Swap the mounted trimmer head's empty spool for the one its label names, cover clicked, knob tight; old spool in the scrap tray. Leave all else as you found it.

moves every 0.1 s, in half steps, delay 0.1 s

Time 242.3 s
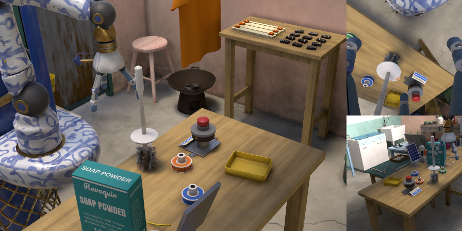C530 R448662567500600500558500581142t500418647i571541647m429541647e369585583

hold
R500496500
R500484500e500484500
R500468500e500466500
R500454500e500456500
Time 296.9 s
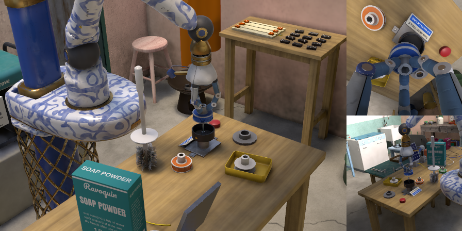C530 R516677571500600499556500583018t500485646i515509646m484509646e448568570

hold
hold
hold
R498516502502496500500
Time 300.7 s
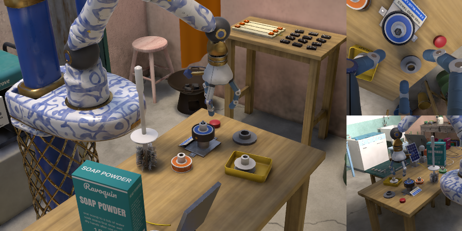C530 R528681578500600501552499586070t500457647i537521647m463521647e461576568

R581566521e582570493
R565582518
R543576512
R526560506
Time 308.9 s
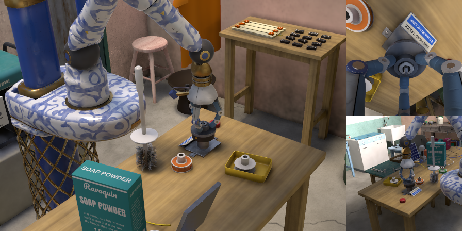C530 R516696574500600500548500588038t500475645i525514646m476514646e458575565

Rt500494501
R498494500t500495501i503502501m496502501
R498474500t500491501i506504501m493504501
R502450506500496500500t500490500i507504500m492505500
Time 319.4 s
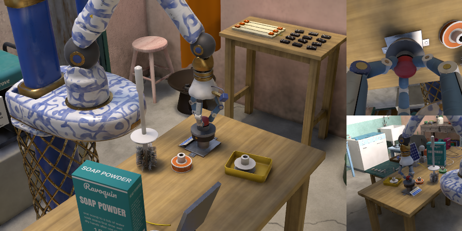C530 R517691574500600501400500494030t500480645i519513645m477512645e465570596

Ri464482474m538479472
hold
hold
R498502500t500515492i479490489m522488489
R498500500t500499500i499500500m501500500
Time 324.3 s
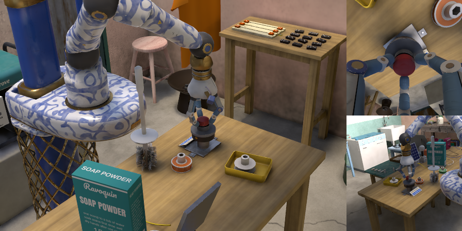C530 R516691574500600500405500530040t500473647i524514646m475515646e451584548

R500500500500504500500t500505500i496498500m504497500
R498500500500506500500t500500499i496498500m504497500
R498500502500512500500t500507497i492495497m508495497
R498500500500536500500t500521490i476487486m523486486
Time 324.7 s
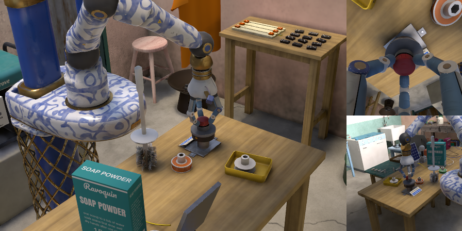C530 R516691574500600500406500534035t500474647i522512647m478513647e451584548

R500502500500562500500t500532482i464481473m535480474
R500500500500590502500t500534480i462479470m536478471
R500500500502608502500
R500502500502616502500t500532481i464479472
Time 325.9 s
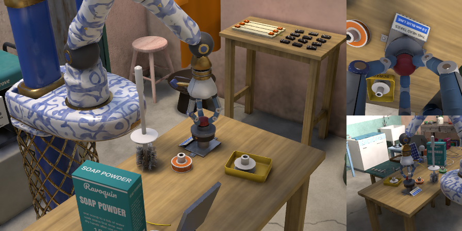C530 R516691574500600500583500555030t500477646i520512646m480513645e457572570

R500502500500618502500
R500504500500618502500
R500504500500618500500
R500504500500618500500e507496522
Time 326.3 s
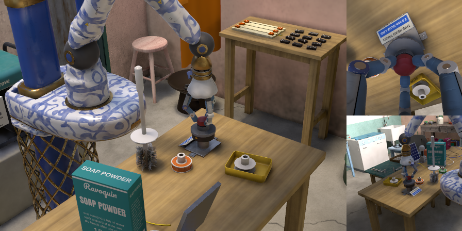C530 R516691575500600500597500474030t500477646i520512646m481513645e459570577

R500504500500618500500i463479471m534476472
R500504498500618500500
R500504498500618502500
R500504498502618502500
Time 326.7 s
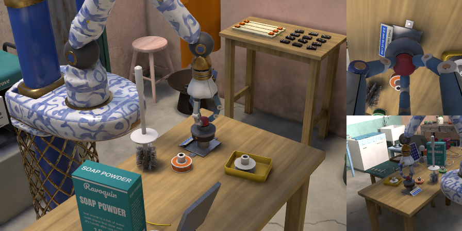C530 R516691575500600500544500410030t500477646i520512646m480513645e460569582

R498504498500618500500
R498504500500618500500
R498504500500618502500
R498504498500618502500
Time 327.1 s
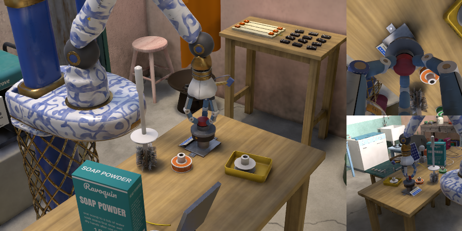C530 R516691575500600500472500404030t500477646i520512645m480512645e462569588

R498506500500618502500
R498506500500618502500
R498506498500614502500e509504520
R498506498500602502500
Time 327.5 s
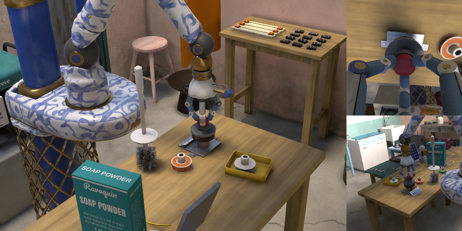C530 R517691575500600501405501468030t500477646i520512645m480512645e464569594

R498504500500582502500
R498504500498548502500i465478472m534476472
hold
R498506500500502500500
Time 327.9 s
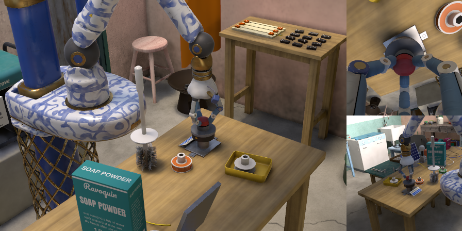C530 R517691575500600500401500517030t500477646i520512645m480512645e465569597

hold
hold
Rt500525487i472482481m528481481
R498504500500496502500t500509497i489493496m510493496
R498504500500494502500t500499500i500500501m500500501
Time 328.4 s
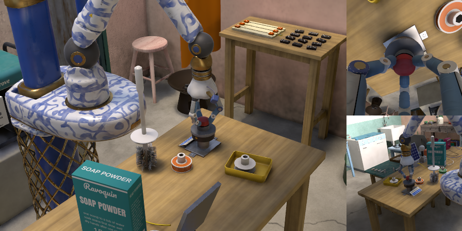C530 R516691575501600500401501517031t500477646i520512645m480512645e465569597

R500506500500492502500t500499500i501501500m499500500
R500506500500484500500t500499499i501501499m499501499
R500504500500472500500t500499499i501501499m499501499
R498502500500452500500t500495500i505502500m496503500
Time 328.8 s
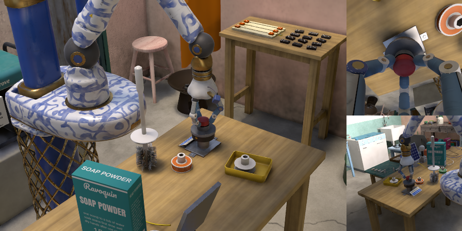C530 R517691575501600500400500509036t500474646i522514646m477513646e465569597

R498502500500430500500t500493501i506502501m495503501
R500500500500406500500t500495501
R500500500500390500500
R500500500500384500500
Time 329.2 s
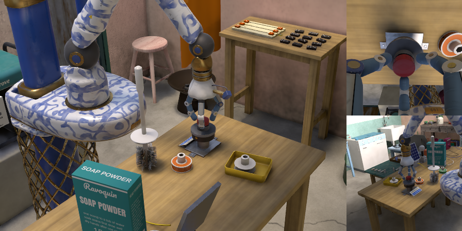C530 R516691575500600500411500455047t500468646i527516646m473516646e464569594

R498500500500382498500
R500500500500382498500
R500498500500382500500
R500498500500382500500e492502466
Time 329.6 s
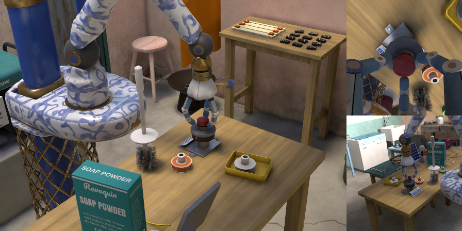C530 R516691575500600500475500403048t500468646i528516647m472516646e462569589

R500500500500380500500
R500500498502380498500
R500500500502382500500
R500500500500382500500
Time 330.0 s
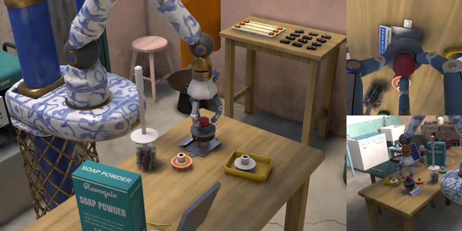C530 R516691574500600500557500418048t500468646i528516647m472516646e461569582

R500500500500382498500
R500500500500382498500
R498498500500382500500
R500498500500382500500
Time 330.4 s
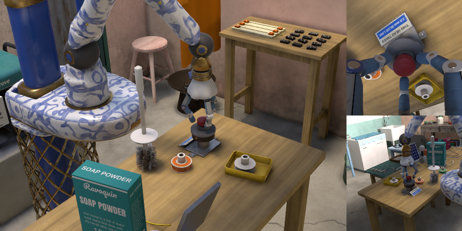C530 R516691574500600500599500489048t500468646i528516647m472516646e459570577

R500500500500382498500
R500500500500382498500e490512461
R500500500500382500500
R500500500500382500500
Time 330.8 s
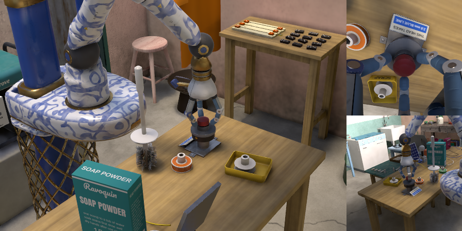C530 R516691574500600500574500568048t500468646i528516647m472516646e457572570

R500500502500382498500
R498498500500382498500
R500498500500380498500
R500500500498380498500
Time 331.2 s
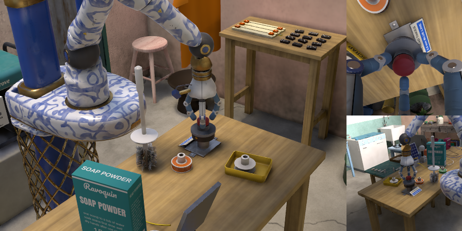C530 R516691574500600500497500600048t500468646i528516647m472516646e455575562

R500500500498382498500
R500500500500382498500e489532453
R500498500500386500500
R500498498500398500500
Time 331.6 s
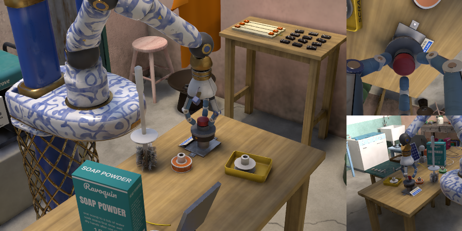C530 R516691575500600500423500563048t500468646i528516647m472516646e453581553

R500500500500418498500
R500500500500452498500
hold
hold
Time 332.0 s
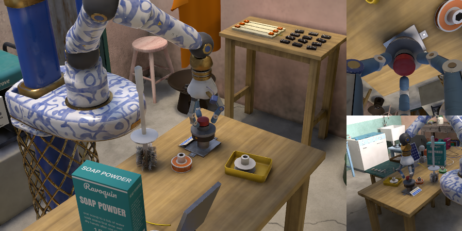C530 R516691574500600500402500519048t500468646i528516647m472516646e451585547

hold
Rt500502500i498499500m502499500
R500500500500502500500t500505500i496498500m504498500
Ri496498500
R500500500500504500500t500505500i496498500m504498500
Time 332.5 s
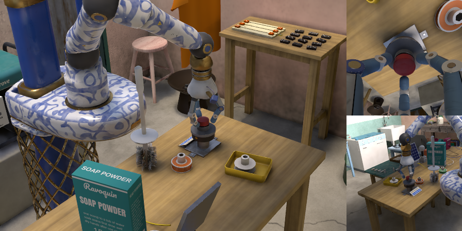C530 R516691574500600500402500520046t500469646i527515647m473516646e451585547

Rt500505500i496498500m504498500
R500500500500504500500t500505500i496498500m504498500
R500500500500506500500t500499500i498499500m504497500
R498500500500512500500t500507497i491495496m508495496
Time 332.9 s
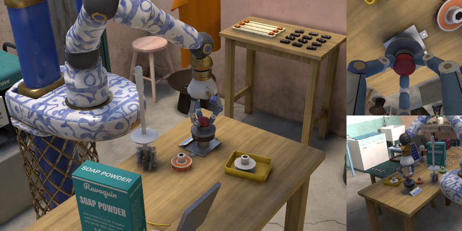C530 R516691574500600500403500522035t500475647i522513647m478513647e451585547

R498500500500534500500t500520491i476486487m523486487
R500500500500562502500t500530484i465481476m533480476
R500500500500590502500
R500498500500608502500t500530483i465481474m533480475e508474536
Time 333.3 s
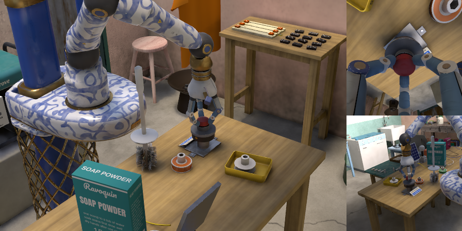C530 R516692574500600500411500545031t500476646i521511646m480512646e452583550

R498498500500616502500t500531481i462479470m536479472
R498498500500618502500
R498498500500618500500i463479471
R498498500500618500500
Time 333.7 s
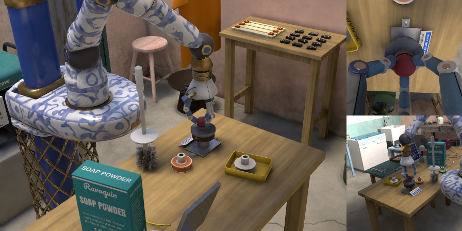C530 R516692574500600500471500596030t500477645i520512646m480512645e454578558

R498496502500618502500
R500496502500618502500
R500498502500618500500
R500498502500616500500e506488530
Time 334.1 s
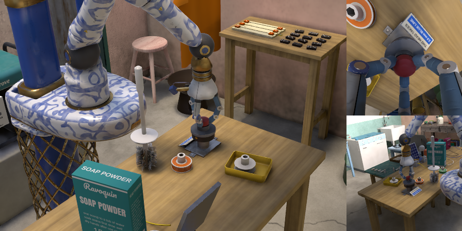C530 R516692574500600500553500585030t500478645i520512646m480512645e456573567

R500498500502616502500
R500498500502618502500
R500498500500618500500
R500498500498618500500
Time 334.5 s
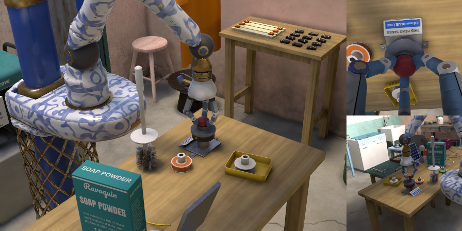C530 R516692574500600501599500516030t500478645i520512646m480512645e458571573

R500498500500618502500
R500498500500618502500
R500498500500616500500
R500498500500616500500
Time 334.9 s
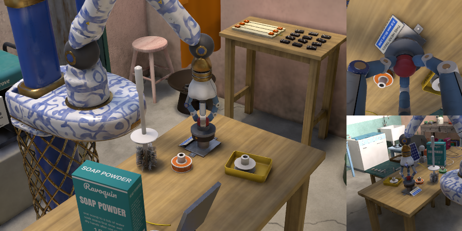C530 R516692575500600500577500437030t500478645i520512646m480512645e460570580

R500498498500618502500
R500498498500616502500
R502498498500602500500t500530483m534477473
R502498498500584500500i460483471m532475473e503500512
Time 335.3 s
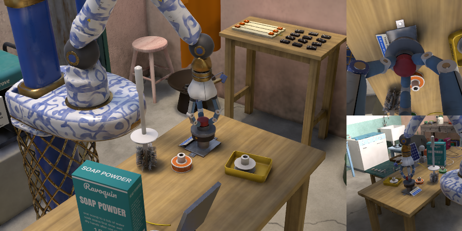C530 R516692575500600500505500400030t500478645i522509646m483514645e462569586

R502498498500564502500i459485471m530474474
R502498498500548502500
R502498498500542500500
R500498498500540500500
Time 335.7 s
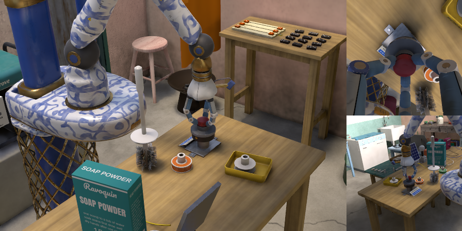C530 R516692575500600500457500410030t500477646i522510646m482513645e463569589

R500498498500540500500
R500498498500540502500
R500498498500540502500t500531482i460484471m531474473
R500498498500540500500
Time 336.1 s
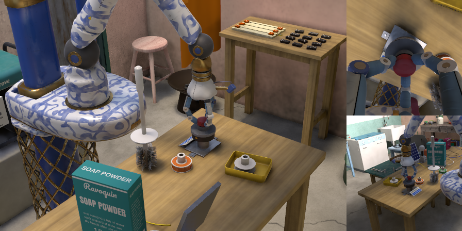C530 R516692575500600500433500426030t500477646i522509645m482513645e463569591

R500498496500540500500
R500498496500540502500i459485471m530473473
R500498496500542502500
R500498496500542500500t501531482i458486471m530472473
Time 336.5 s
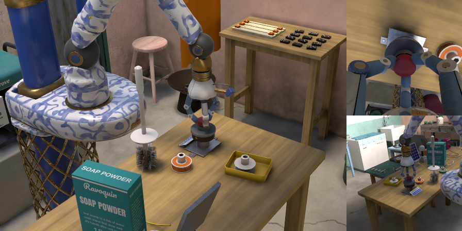C530 R516692575500600500415500447030t500477646i522508645m483514645e464569593

R500498496500542500500
R500498496500542502500t501531482i457488471m529471473
R500500496500544502500
R500500496500542500500t501530482i456489470m527469473
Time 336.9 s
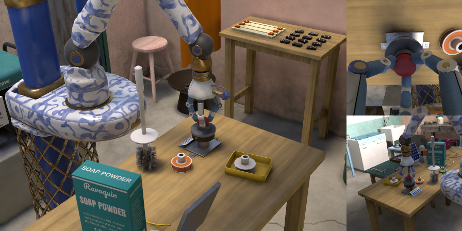C530 R516692575500600500404500472030t500477646i523508646m484515645e464569594

R498498496500528500500
hold
Rt501530482i455491470m526467473
hold
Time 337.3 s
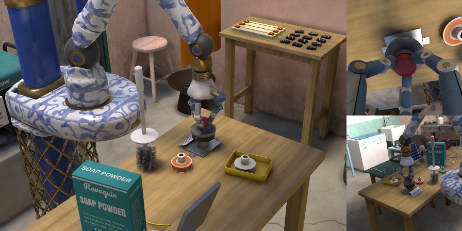C530 R517692575501600500401501490030t500477645i523507646m484515645e465569596

Rt501524487i462490477m523473479
R498500494500500502500t500508497i487496496m508491496
R498500494500496502500t500499500i500500501m500500501
R500500494500492500500t500499500i500501500m499501500
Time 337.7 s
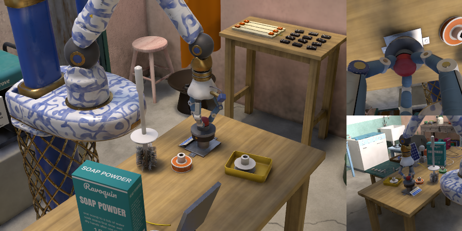C530 R516692575500600500401500489031t500477646i524507646m484515645e465569596

R500500496500492500500t500499500i501502500m499501500
Rt500499500m499500499
Rt500495500i504504500m495501499
Rt500490500i505507500m490502500
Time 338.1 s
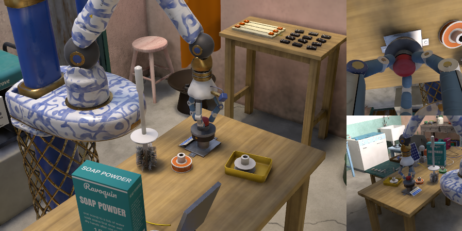C530 R516691575500600500401500484037t500474646i525508646m481517646e465569595

Rt500492500i504507500m489501500
R500500500500498500500t500496500m493500501
R500496500t500498500i502504500m496500500
R500478498t500493500i507505500m493503500
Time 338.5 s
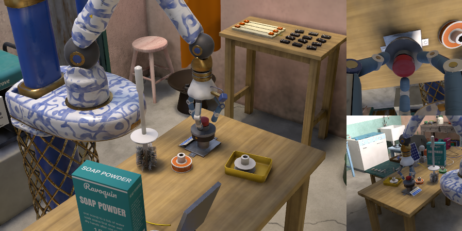C530 R516692575500600500401500484053t500465646i530515646m470518646e465569595

R498456500500498500500t500488500i511507500m489506500
R490432503500482500500t500484500i514509500m486508500
R482416505500462500500t500484500i515509500m485509500
R473410510500446500500
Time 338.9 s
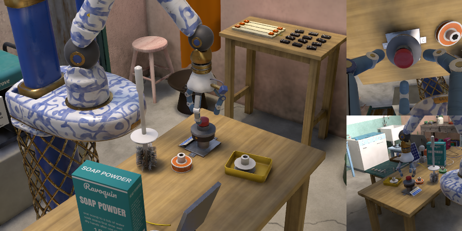C530 R516683575500600500402500479077t500453646i540523646m460523646e459566596

R467418512500438500500m494503500
R465438512500438502500
R469460510500448502500
R480482505500470502500
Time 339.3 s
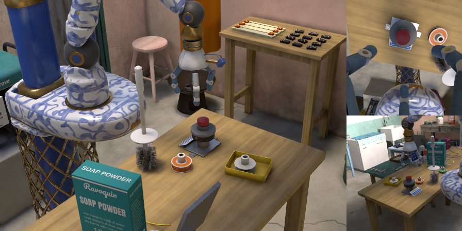C530 R509667577501600500419501441099t500443646i550529646m450529646e443560598

R492494502
R500500500500498500500
R502500500500500500500
hold
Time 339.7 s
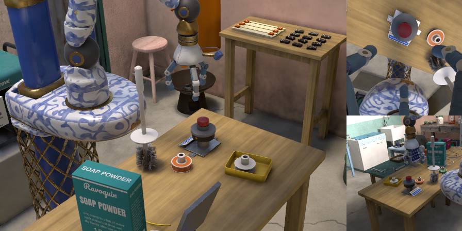C530 R507664578500600500428500431099t500443646i550529646m450529646e440559598

hold
hold
hold
hold
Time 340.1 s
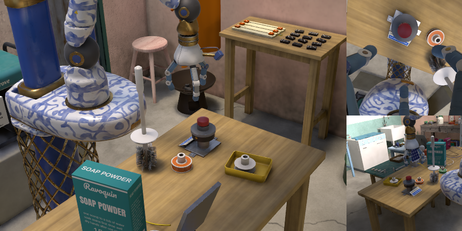C530 R507664578500600500428500431099t500443646i550529646m450529646e440559598

hold
hold
hold
hold
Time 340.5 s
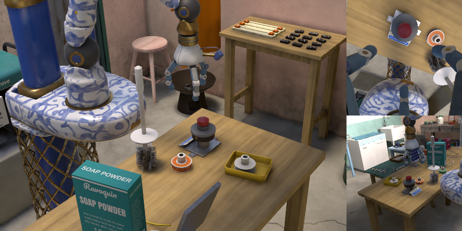C530 R507664578500600500428500431099t500443646i550529646m450529646e440559598

done
